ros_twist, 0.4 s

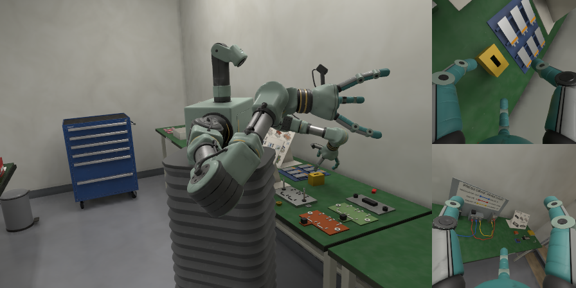R 505 -242 1387, 94 32 -7, 33 -94 3, 142, tips 0 -82 147, 71 41 147, -71 41 147. L 329 688 928, -33 51 -79, -42 67 61, 105, tips 0 60 147, 52 -30 146, -53 -30 147. Base. Camera 457 -1119 1504, -37 90 -24, 93 37 -6

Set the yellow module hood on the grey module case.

right_twist: {linear: {x: 0.000, y: 0.000, z: 0.000}, angular: {x: 0.00, y: 0.00, z: 0.00}}
right_gripper: {position: 0.142}
right_thumb: {thumb_x: 0.000, thumb_y: 0.000, thumb_z: 0.000}
right_index: {index_x: 0.000, index_y: 0.000, index_z: 0.000}
right_middle: {middle_x: 0.000, middle_y: 0.000, middle_z: 0.000}
left_twist: {linear: {x: -0.027, y: -0.001, z: -0.035}, angular: {x: 0.08, y: 0.05, z: 0.17}}
left_gripper: {position: 0.105}
left_thumb: {thumb_x: 0.000, thumb_y: 0.000, thumb_z: 0.000}
left_index: {index_x: 0.000, index_y: 0.000, index_z: 0.000}
left_middle: {middle_x: 0.000, middle_y: 0.000, middle_z: 0.000}
cmd_vel: {linear: {x: 0.000, y: 0.000}, angular: {z: 0.000}}
